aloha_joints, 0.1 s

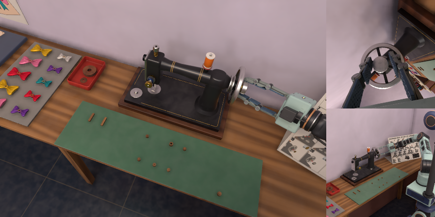R joints 54 68 34 68 47 70 -6, 665 -126 185, 47 85 -25, -50 2 -87, 45. Torso joints 379. Base. Camera 143 31 750, 53 12 -84, 30 -95 6
[0.940, 1.184, 0.593, 1.191, 0.817, 1.226, -0.105, 0.33, 0.379, 0.000, 0.000, 0.000]

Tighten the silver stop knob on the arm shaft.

[0.916, 1.185, 0.589, 1.148, 0.814, 1.234, -0.068, 0.32, 0.378, 0.000, 0.000, 0.000]
